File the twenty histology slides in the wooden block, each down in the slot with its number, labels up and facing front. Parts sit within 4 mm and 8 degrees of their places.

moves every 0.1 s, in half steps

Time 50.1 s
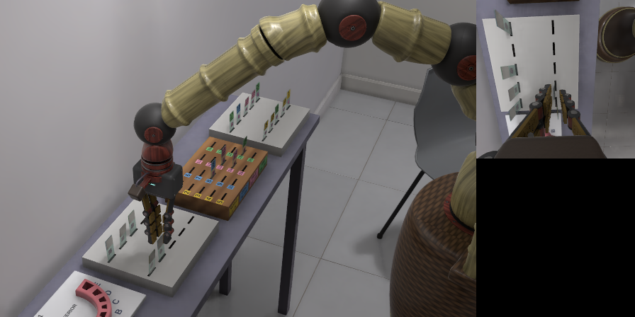C534 R468743529500600500592500461016e557616530

R504512501
R504504501
hold
hold
R502496500500500500484
hold
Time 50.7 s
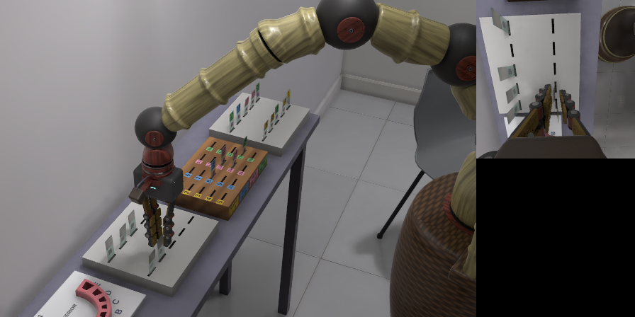C534 R468745529500600500592500461016e556617530

hold
hold
hold
hold
hold
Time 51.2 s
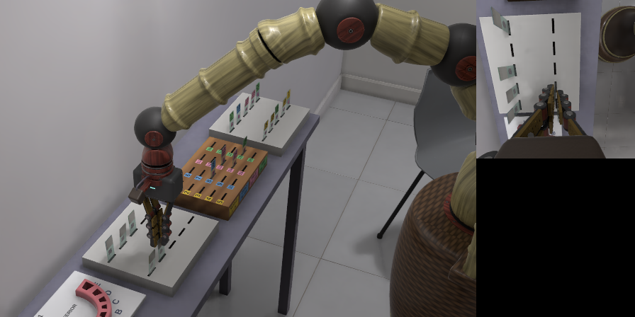C534 R468745529500600500592500461001e556617530

hold
hold
hold
hold
hold
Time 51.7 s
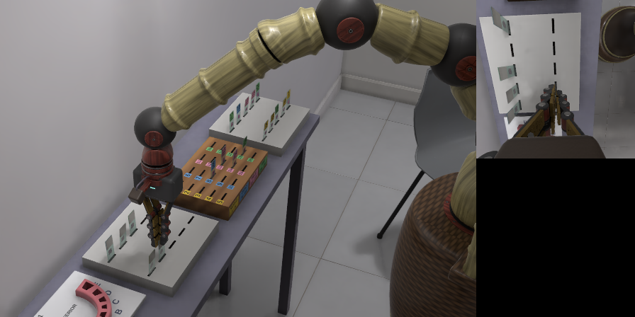C534 R468745529500600500592500461000e556617530

R504494501
R504486501
R504474499
R502448500
R502424500
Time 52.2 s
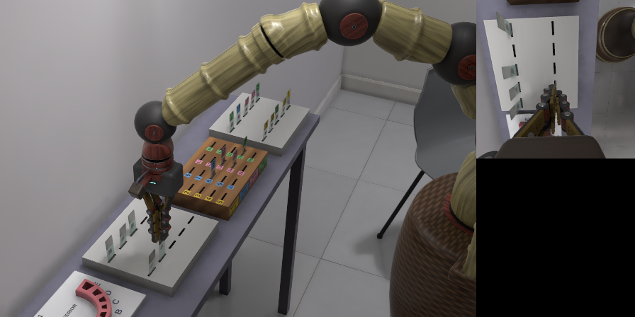C534 R468740529500600500592500461000e558614530

R502410502
R505412503500498500500
R505426513502486500500
R507444527502470498500
R509470545500448498500
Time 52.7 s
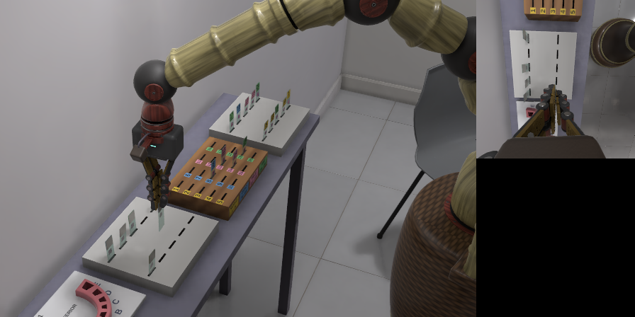C534 R469719532500600500596500472000e565605531

R510486561500432500500
R513496571500424500500
R515496570500420500500
R515496568502420498500
R513496569502420500500
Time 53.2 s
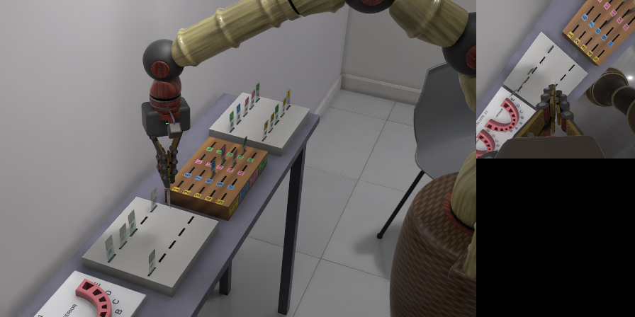C534 R472718550500600500591500541000e567603540

R513496571500418500500
R513496571500418500500
R513496571502418500500
R513496571502418500500
R513496571502418500500
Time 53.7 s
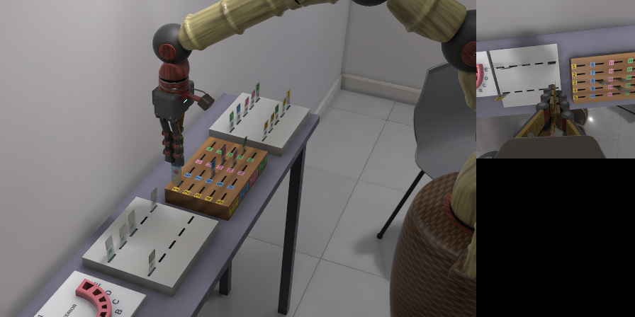C534 R474718569500600500537500593000e568604548

R513496571500418498500
R513496571500420498500
R513496571500420500500
R513496569502418502500
R513496569502418500500
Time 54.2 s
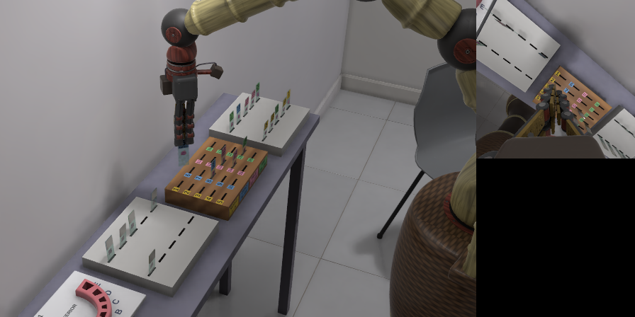C534 R477718587500600500470500595000e568605557

R515496570500418500500
R513500569500420500500
R512510563500430500500
R512522551502442500500
R510540531502460500500
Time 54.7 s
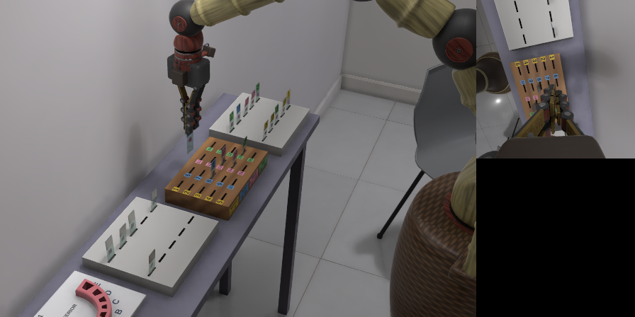C534 R480721606500600500412500548000e568609566

R505552515502480502500
R503556504500492502500
R502546502
R504528501
R504512499
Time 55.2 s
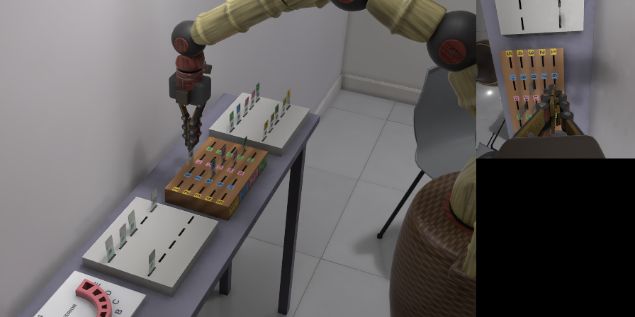C534 R480735608500600500408500539000e565615569

R504500499500500500500
hold
hold
hold
R504500497
R506504497
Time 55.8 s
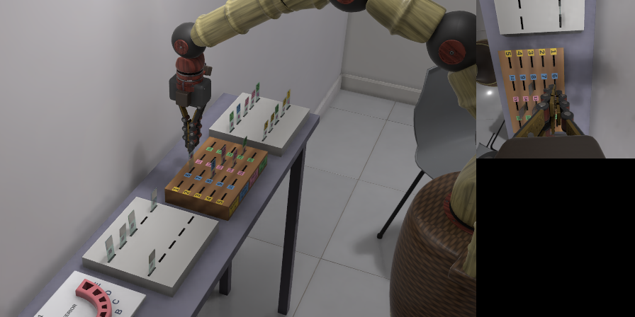C534 R480735608500600500408500539000e564616569

R506506497
R504506499
R502506500
R502506502
R502506500
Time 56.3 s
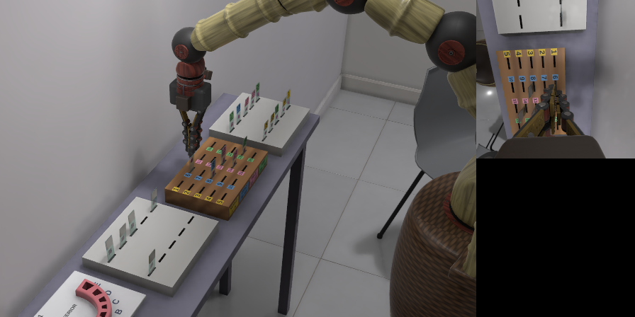C534 R480738608500600500408500539000e564617569

R504508499
R504508499
R504508499
R504506499
R502506500
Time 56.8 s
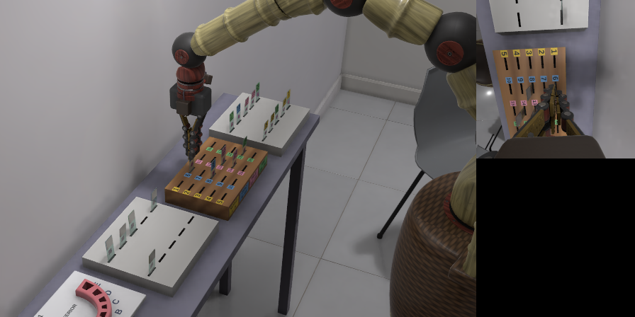C534 R480741608500600500408500539000e563618569

R502506502
R502508500
R504506499
R504502499
hold
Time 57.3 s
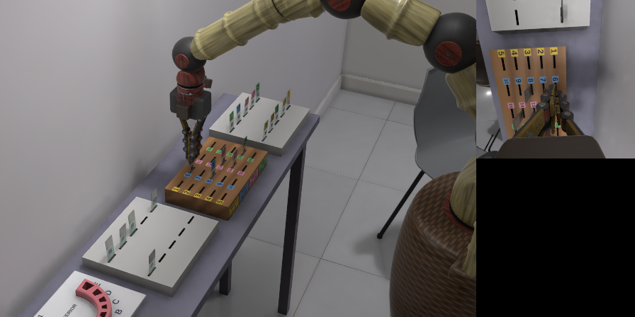C534 R480744608500600500408500539000e562619569

hold
R502498500500500500510
hold
hold
hold
R504496501
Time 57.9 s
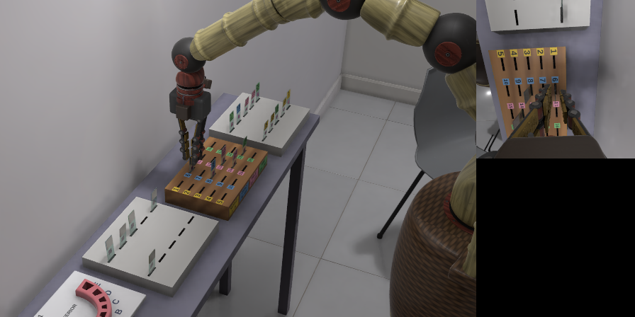C534 R480744608500600500408500539016e562620569

hold
R504490501
R502482500
R502466498
R503448493
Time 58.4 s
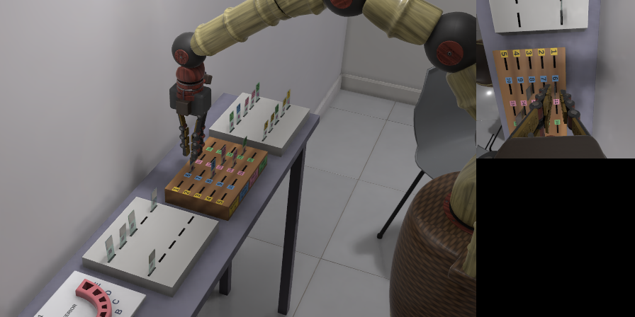C534 R480739608500600500408500539016e563618569

R500446478
R495464450
R489484419
R482494394
R479496380
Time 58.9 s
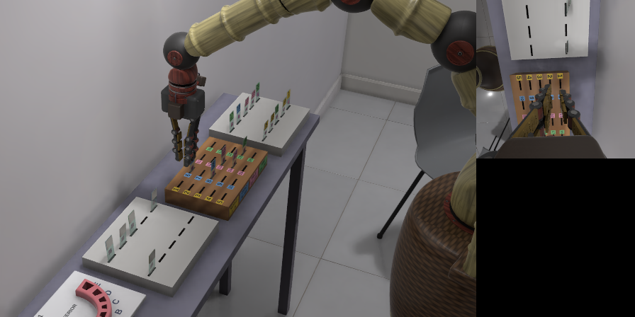C534 R476733587500600501408500539016e564612560

R481498375
R483496375
R483494375
R481496375
R480498373
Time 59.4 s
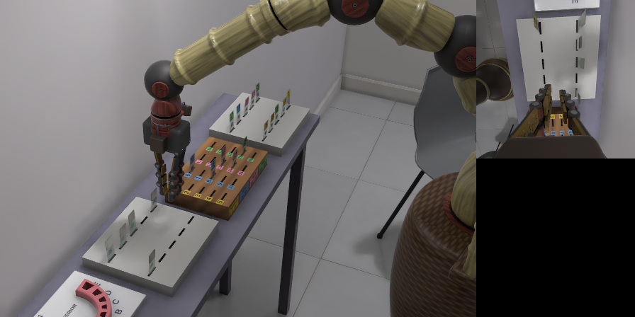C534 R470733553500600501408500540016e561611543

R480500373
R481500375
R480504384
R484512395
R489514423
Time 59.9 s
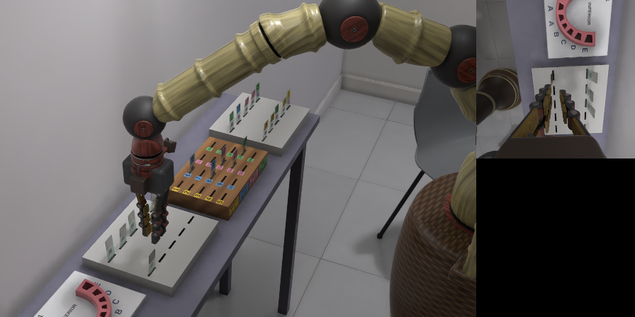C534 R464736521501600501408500539016e557615527

R496508456
R499502484
R502498498498500502500
hold
hold
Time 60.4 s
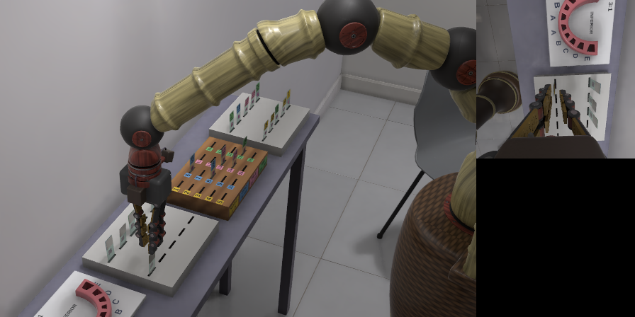C534 R464737518500600500408500539016e556617524

hold
R504504499
R504514499
R504522499
R504524499
R504520499
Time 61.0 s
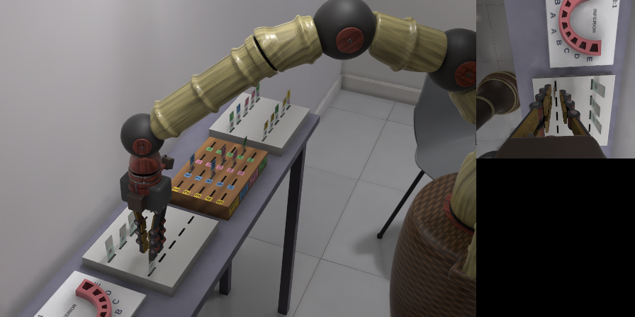C534 R464742517500600500408500539016e555619524

R504512499
R502504502
hold
R504496501
hold
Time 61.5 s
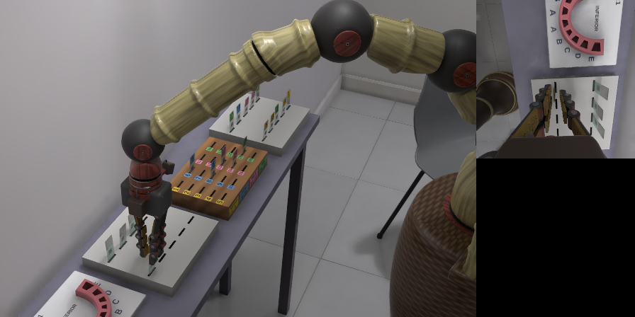C534 R464745517500600500408500539016e554620524

R504496499500500500484
hold
hold
hold
hold
hold
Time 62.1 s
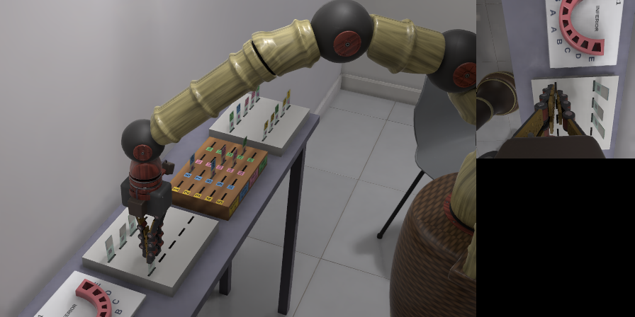C534 R464745517500600500408500539001e554620524

R504494501
R502486502
R502474500
R502448500
R504424499
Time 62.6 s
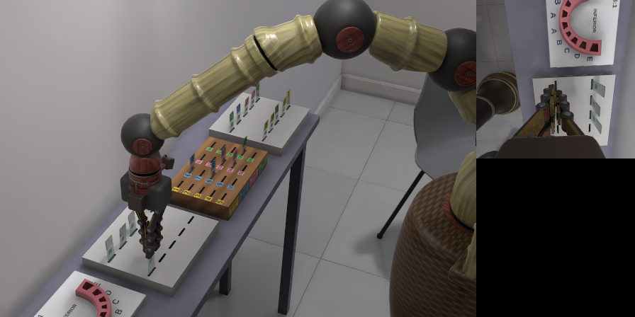C534 R464740517500600500408500539000e556617524

R504408501
R505410503500504500500
R505426513500516498500
R507446525500530498500
R512470542500550500500
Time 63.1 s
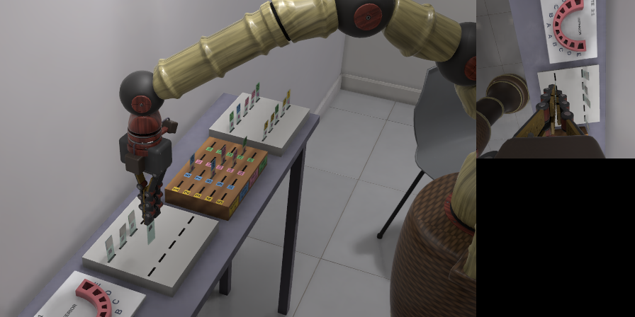C534 R464719520500600500413500550000e561608526

R514486554500568500500
R518494564500576500500
R518496564500580500500
R518496564502580500500
R518496564502580500500
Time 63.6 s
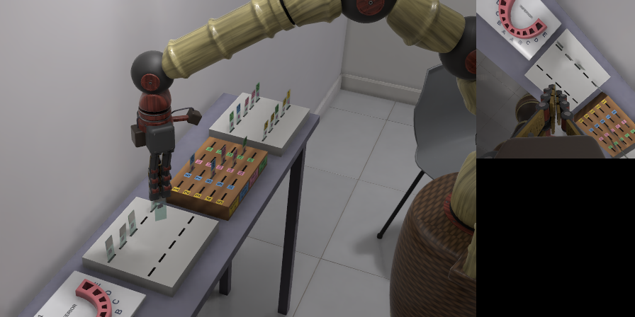C534 R468718537500600500467500594000e564605534

R518496564500582502500
R519496566500582502500
R519496566502580500500
R519496566502580500500
R518498564500580500500
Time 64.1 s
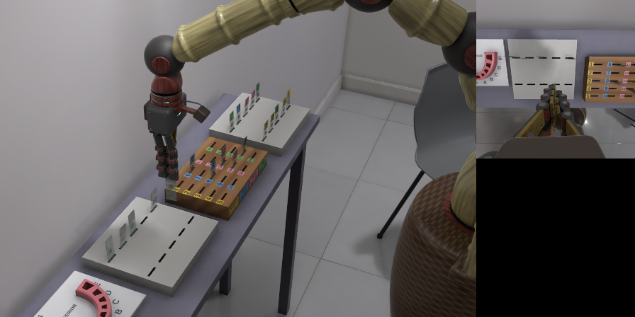C534 R472718555500600500542500591000e567604542

R518496564500580500500
R519496566502582502500
R519496566502582502500
R518496564500580500500
R516494564500580500500
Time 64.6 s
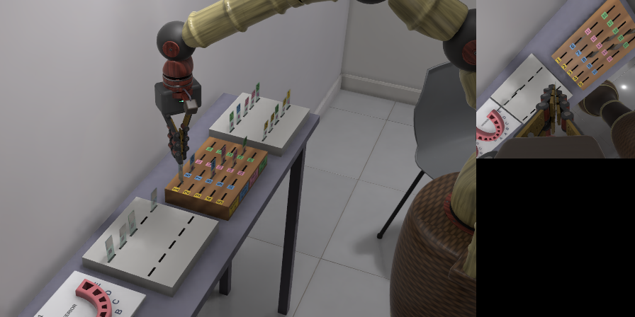C534 R476718571500600500590500544000e569603550

R517496566502582502500
R518500564502580502500
R517510556500570500500
R515522546500558500500
R509540529502538500500
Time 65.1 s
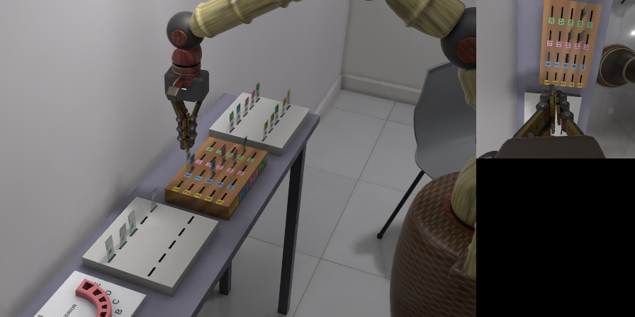C534 R480720587500600499597500474000e569605557

R507552515502520502500
R505554503500508502500
R504546499
R504528501
R504512501
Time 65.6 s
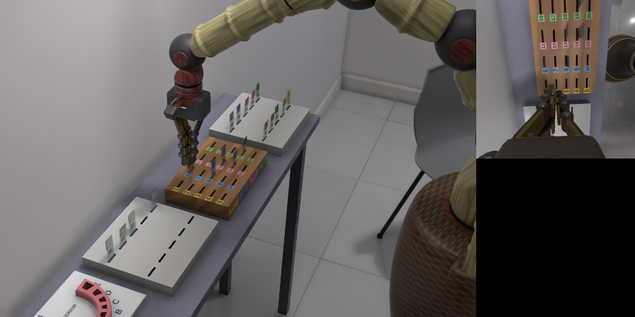C534 R480734590500600500592500460000e566611560

hold
hold
hold
R502498500
R504502497
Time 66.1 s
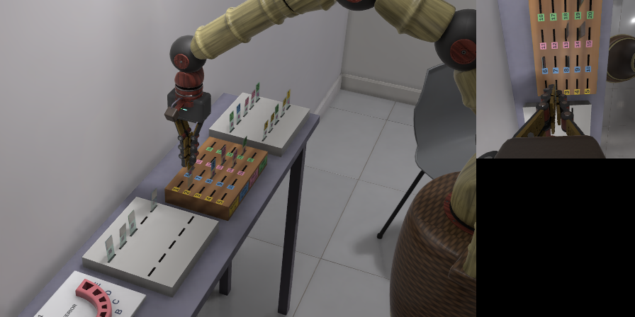C534 R480735590500600500592500461000e566611560

R506506497
R506508499
R504506499
R502506500
R502508500
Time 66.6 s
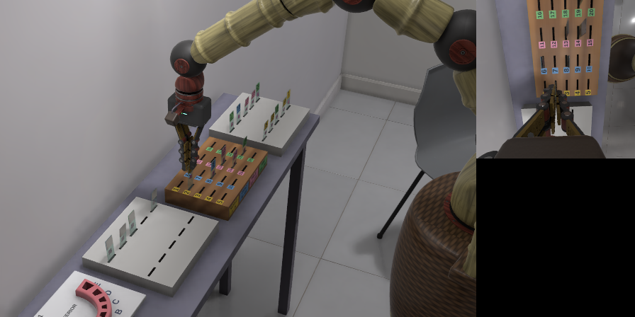C534 R481738590500600500592500461000e565612560

R504508499
R504506499
R502506502
R502508502
R504508499
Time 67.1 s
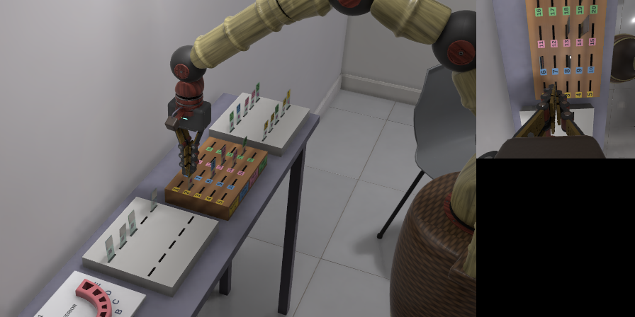C534 R481741590500600500592500461000e564614560

R504506499
R504506499
R502506500
R502506500
hold
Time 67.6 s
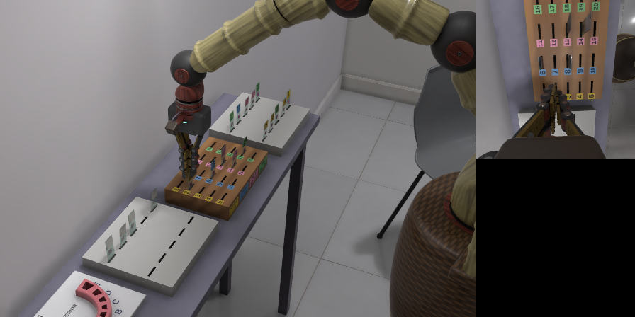C534 R481744590500600500592500461000e563615560

hold
hold
R504498499500500500510
hold
hold
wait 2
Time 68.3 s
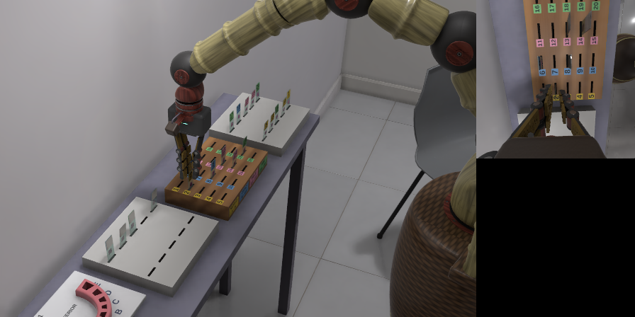C534 R481744590500600500592500461016e563615560

hold
R502490502
R502480502
R500466498
R497448494
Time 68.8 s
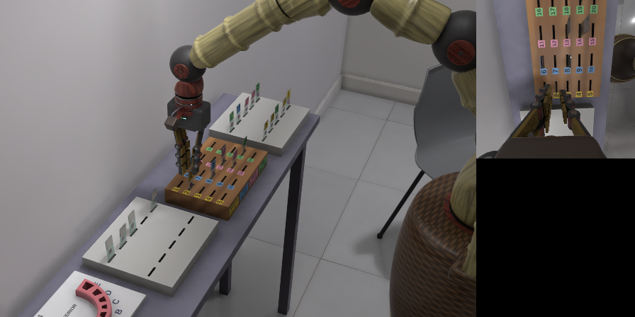C534 R480741590500600500592500461016e564614560

R484448483
R463464466
R446488451
R434500443
R436508443
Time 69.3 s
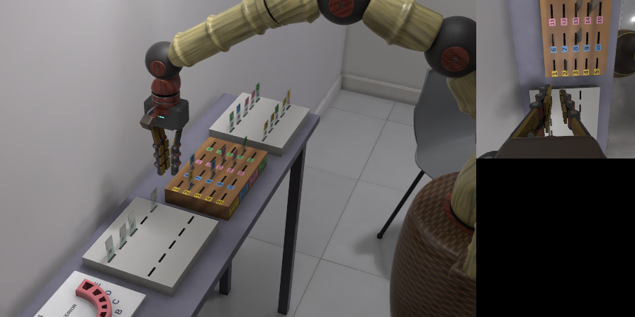C534 R467734578501600500592499461016e559616555

R448512451
R467510467
R487506484
R497502494
hold
